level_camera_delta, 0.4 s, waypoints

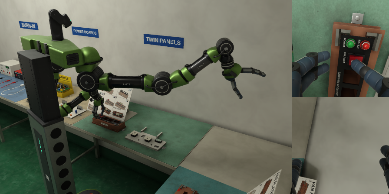R 497 464 1159, 81 58 -11, 58 -81 -8, 126, tips 0 -75 146, 12 73 146, -12 74 147. L -386 933 1770, -5 100 -7, 56 9 83, 35, tips 0 27 145, 12 -25 147, -12 -26 146. Base. Camera 1831, -1 41 91, 100 2 0

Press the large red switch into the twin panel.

R501500501i500500500m500500500 L501514500500500500501t500500501i500500500m500501500 B500500500
